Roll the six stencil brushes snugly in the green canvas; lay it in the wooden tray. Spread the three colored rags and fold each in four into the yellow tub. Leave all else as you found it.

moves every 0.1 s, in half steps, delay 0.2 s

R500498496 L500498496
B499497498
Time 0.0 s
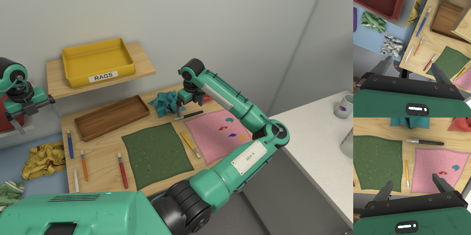C548 R518686430500600499580500561110e586663375 L387651382500600501580499560110e347610297

B498488493
B496476487
B493465481
B491455475
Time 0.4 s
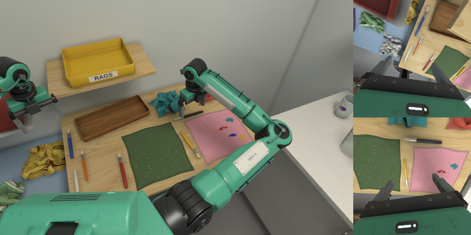C548 R522686430501600499580500560110e589663375 L390651383501600501581499559110e349610300

B489448470
B488442467
B488440467
B488439466
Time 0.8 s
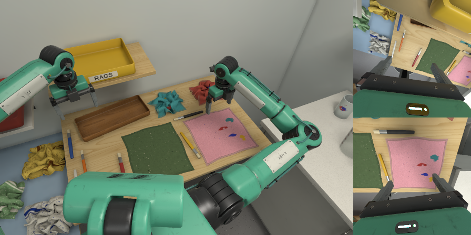C548 R555686434500600499585500553110e614663374 L420652399500600500585499552110e369610316

B488442467
B489448470
B490455474
B492463479
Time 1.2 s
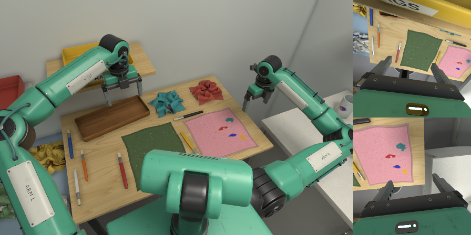C548 R596687436500600499590501544110e649663370 L459652414500600500590500544110e400610337

B495474485
B498487492
hold
R494494496
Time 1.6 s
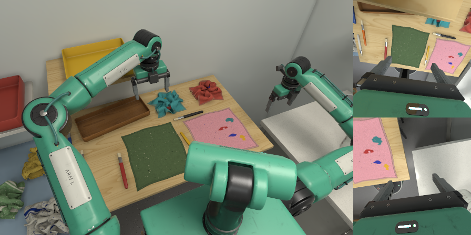C548 R619687434499600499592501539110e671662365 L481651420500600500592500539110e419610348

hold
hold
hold
hold
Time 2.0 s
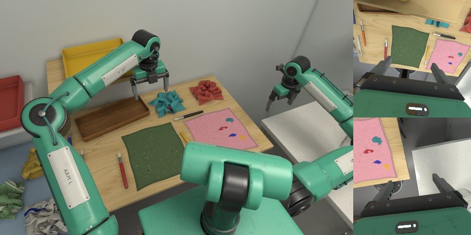C548 R618686434500600499592500539110e672662365 L479652420501600500592499539110e420610348

hold
hold
hold
hold
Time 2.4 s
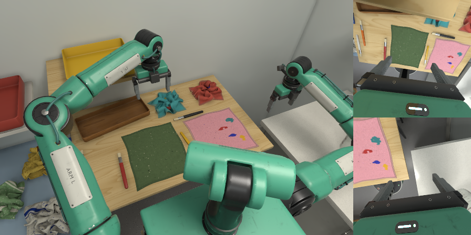C548 R619686434500600499592501539110e672663365 L480651420500600500592500538110e421610349

L497510478500500500460
L492522456500500500460
L487532435500500500460
L486538421500500500460
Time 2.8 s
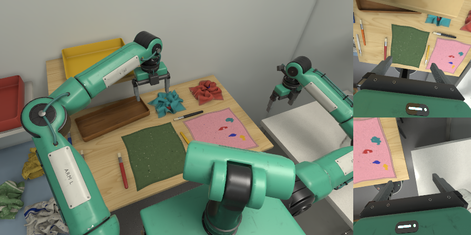C548 R619686435500600499592501539110e672663365 L480653417500600500592500539096e419610348

L486544415500500500473
L486546415e450510462
L486544415e454508462
L486542415e458510464
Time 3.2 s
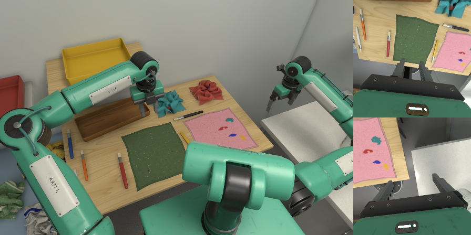C548 R619686434500600499592501539110e672663365 L477662401500600501592500538040e408612341

L486542419e460514466
L486538427e466514470
L489528442498500500500
L494520460
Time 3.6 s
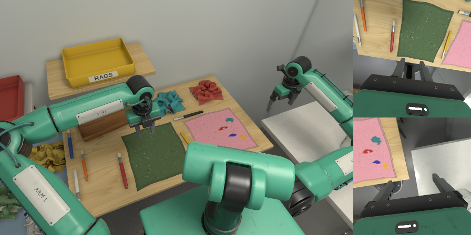C548 R619686434500600499592501539110e672663365 L474672384500600501592500539040e398614332

L497510478
hold
hold
hold
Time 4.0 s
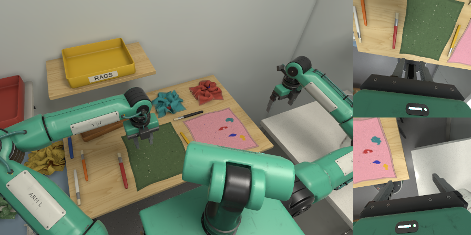C548 R619686434500600499592501539110e672663365 L473676377500600500592500538040e394616328

hold
L498498496
L498498494
hold
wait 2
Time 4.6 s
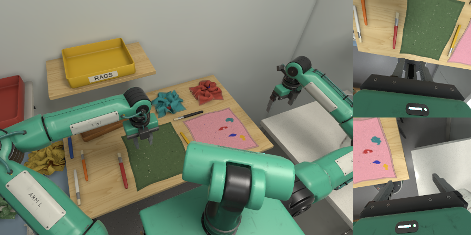C548 R619686434500600499592501539110e672662365 L473676377500600500592500538040e394616328

hold
L504500496498498496500
L510500492496496490500
L517502487493492486500
L527502483491486480500
L535502480487482475500
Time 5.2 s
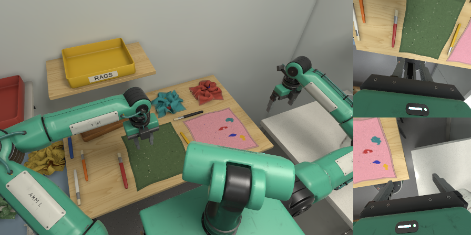C548 R619686434500600499592501539110e672662365 L474676376503600498592498540040e393617328

L541498478480480469500
L547494476476476465500e482548507
L553486473472470459500e480560507
L555478473466466456500e478562503
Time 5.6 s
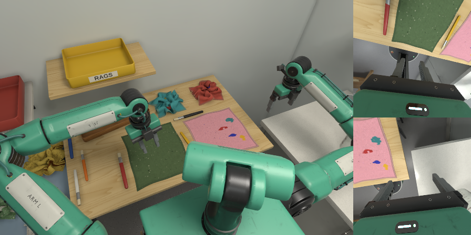C548 R619686434500600499592501539110e672662365 L481676373521597489585487551040e391622328

L555466477460462454500e478562499
L553452481451458450500e478568495
L549436488443454447500e478576491
L542420500433450445500e477578487
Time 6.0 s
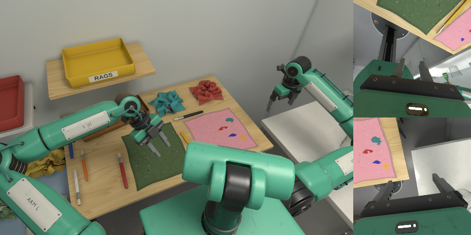C548 R619686434500600499592501539110e672662365 L493672368554581476563480575040e386635329

L533406516423448444500e479576485
L522396535413444444500
L511394556405444445500
L498400572401446447500
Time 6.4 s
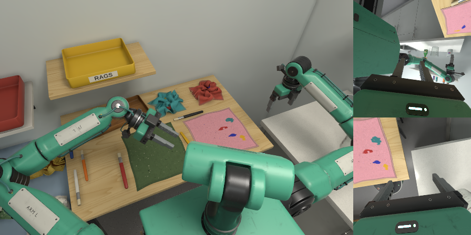C548 R619686434500600499592501539110e672663365 L502655368589538473527505596040e381650326

L488416583402450453500
L478434589402454455500
L470454592402456457500
L463476594400460457500
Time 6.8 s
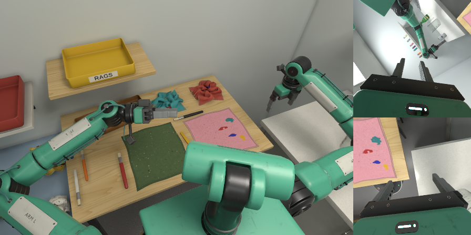C548 R619686434500600499592501539110e672663365 L503635384600491503504566575040e379658322

L457498592400460455500
L448522587398460455500
L444544577398460455500
L441564563400458457500
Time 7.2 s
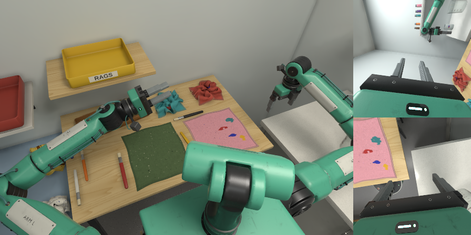C548 R619686434500600499592501539110e672663365 L495629404587478545518597513040e378659320

L440582545400458457500
L439594527404456459500
L440604507406454463500
L445608487410454466500
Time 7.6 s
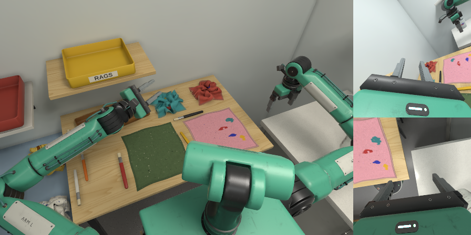C548 R619686434500600499592500539110e672663365 L483642419563501577554571455040e377657318

L448610469414454470500
Re500492502 L449606450419452474500e498490494
L453598436423452480500e496488492
L458588424425454486500e498492496
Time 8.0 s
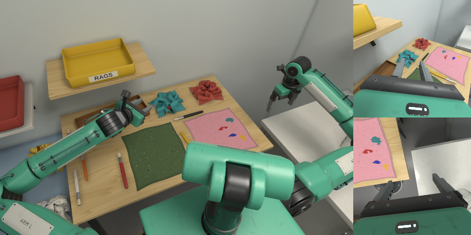C548 R619686434500600499592501539110e672663365 L471666418541543581584517448040e376658317

L462576416431456491500e498498498
L464566412438460495500
L466554412442462499500
L468542413448466503500
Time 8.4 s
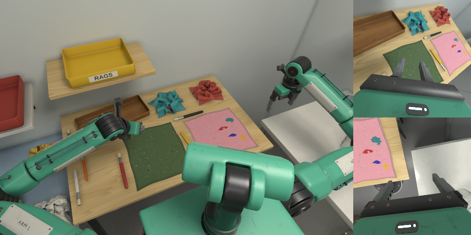C548 R619686434500600499592501539110e672663365 L462686403524578558597485480040e375657315

L472530417454470506500e500498500
L474522423458474508500e500504502
L477514433464478508500e500504502
L479508443470480507500
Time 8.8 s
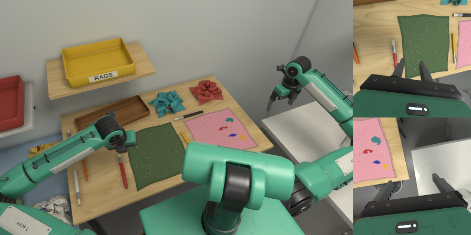C548 R619686434500600499592501539110e672663365 L455696384511595528598484513040e374656313

L482506451476484509500
L486504461482490507500
L491500470486492505500
L493498480492496504500
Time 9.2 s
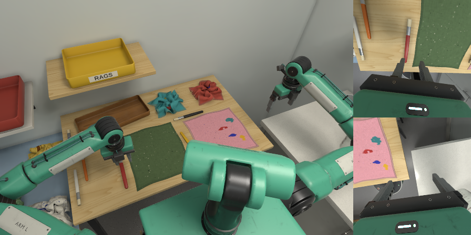C548 R619686434500600499592501539110e672663365 L450698371503600507595495530040e374655313

L498498490496498502500
hold
hold
R496498496500500500460 L498500498
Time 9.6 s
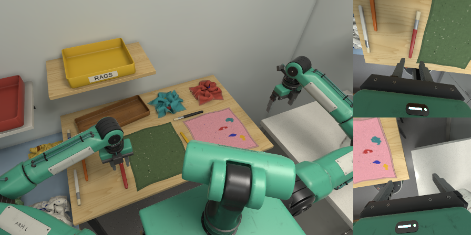C548 R619686434500600499592501539110e672663365 L449698367500600500594500534040e374655313

R478498493500500500460 L498502500
R455502488500498500460 L496506502
R433504485502498500463 L494510506
R417508482502498500500 L494512506
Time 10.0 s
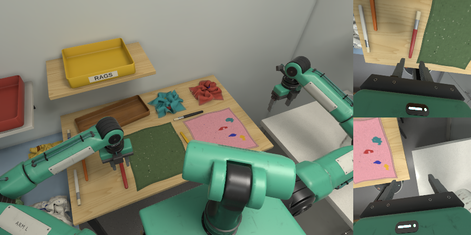C548 R617686434500600499592501539077e672660365 L449699368500600500594500534040e374655313

R409510480 L494514506
R407512481500496502500 L494516508
R407516481e452422540 L495514510
R407518481 L496514508
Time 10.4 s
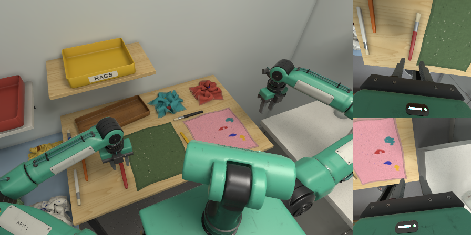C548 R601689431501600500592500540040e668635367 L448701369500600500594500534040e374656314

R411518478502498502500 L496512508
R411518478502496502500 L494512508
R411518478 L494514506
R411520478500498502500 L494514506
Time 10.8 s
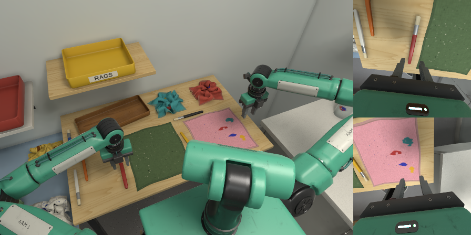C548 R582693427501600500591500542040e657619376 L447705372500600500594500534040e375658314

R411522478500496502500 L494514508502502500500
R411522478 L496514508
R411524478 L496514508
R415524478500498502500 L496512508
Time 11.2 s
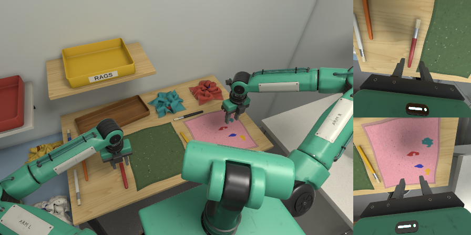C548 R563698423500600500590500544040e641609386 L446708374500600500594500534040e375660314

R415528478500496502500e422506552 L496512508
R417530478500496502500e429522554 L496514508
R417534478500496502500e422522552 L496514510
R417534478e424530550 L496512508
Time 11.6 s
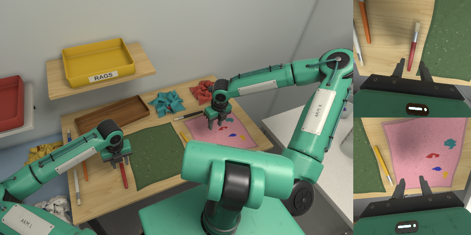C548 R544704419500600500589500545040e624605396 L445711376500600500594500534040e375661315

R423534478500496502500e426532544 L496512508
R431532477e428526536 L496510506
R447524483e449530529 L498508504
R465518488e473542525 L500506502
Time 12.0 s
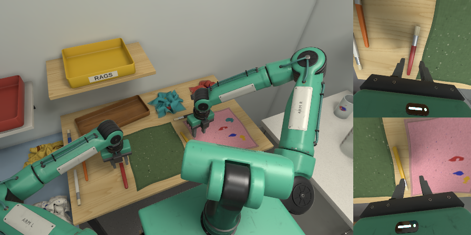C548 R527711415500600500588500548040e607610406 L444714379500600500594500534040e376663316

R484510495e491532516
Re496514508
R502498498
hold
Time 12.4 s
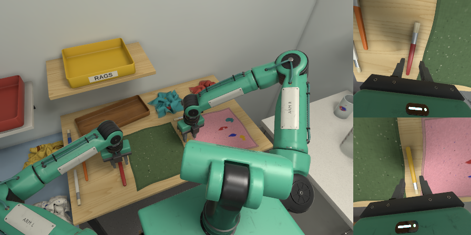C548 R518716412500600500588500548040e600616411 L444716380500600500594500534040e376664316

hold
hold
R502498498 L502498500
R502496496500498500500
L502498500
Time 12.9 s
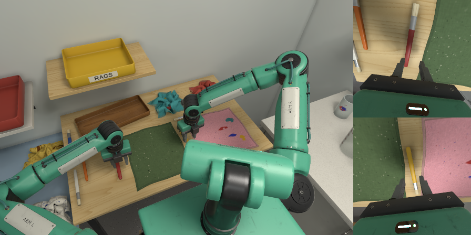C548 R518716412500600500588500548040e601616411 L444716380500600500594500534040e376663316

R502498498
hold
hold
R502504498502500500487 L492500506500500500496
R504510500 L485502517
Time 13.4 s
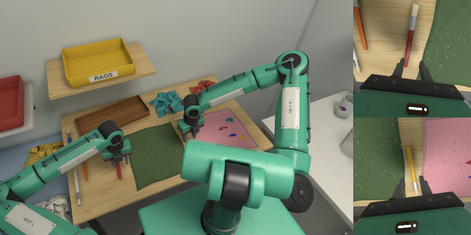C548 R519716412500600500587500549040e601616411 L444716380500600500594500534040e376663316

R504518500500502500500 L477506523
R506522500 L475510527
R504524500e494520508 L477514525500502500500
R502522498e495524510 L483518521
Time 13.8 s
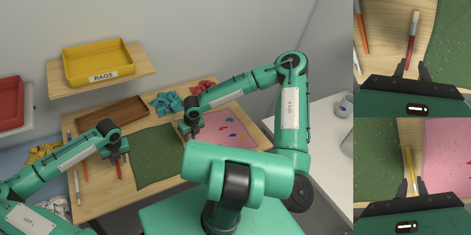C548 R519718412500600500588500548027e600617412 L441717383500600500594500534036e376664316

R502522498e495524510 L489524517500500500500
R502520498e494520508 L493530514
R502516498e494516506 L496528508
R500510500e496514506 L498520504
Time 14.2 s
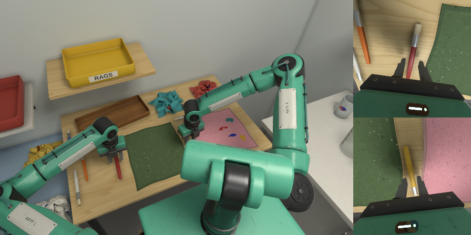C548 R519723412500600500588500548027e600621413 L437721389500600500594500533036e377666317

L500508500
R502500498
hold
hold
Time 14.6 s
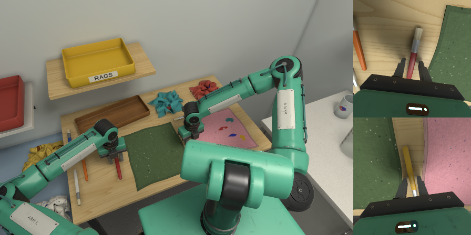C548 R519726413500600500588500548027e600623414 L436726390500600500594500533036e377668318

hold
L502500500
L502502500
L502502498
L500502498
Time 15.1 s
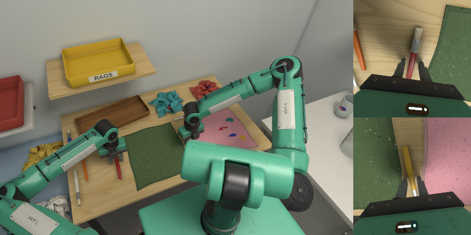C548 R519726413500600500588500548027e600623414 L436726390500600500594500533036e377668318

L500502498
L502502498
L502502498
hold
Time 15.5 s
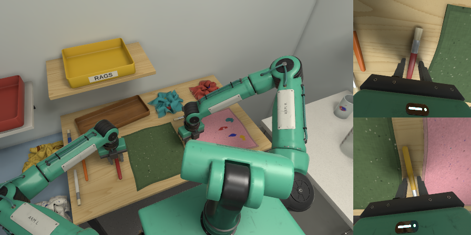C548 R519726413500600500588500548027e600623414 L436727390500600500594500533036e377668318

L500502498
hold
L502502498
L502498498
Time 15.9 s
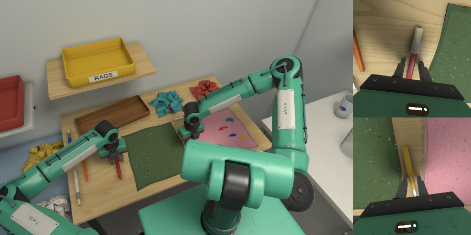C548 R519726413500600500588500548027e600623414 L436728390500600500594500533036e377669318

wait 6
R502500498
R502502498
hold
R500502498
R500502498
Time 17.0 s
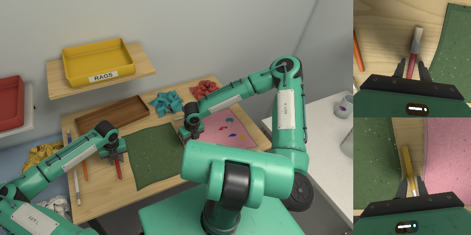C548 R520726412500600500588500548027e600623414 L436728390500600500594500533036e377669318

R500502498
R502502500
R502502500
R500502498
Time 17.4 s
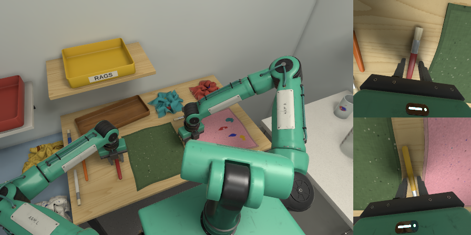C548 R519727412500600500588500548027e599624415 L436728390500600500594500533036e377669318

R500502498
R500502498
R502502498
R502502498
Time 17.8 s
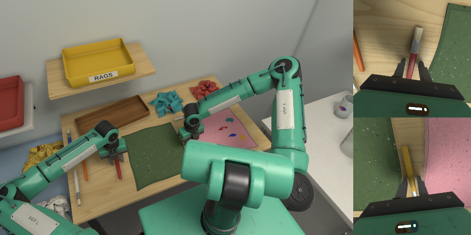C548 R519728413500600500588500548027e599624415 L436728390500600500594500533036e377669318

hold
R500502498
hold
R502498498
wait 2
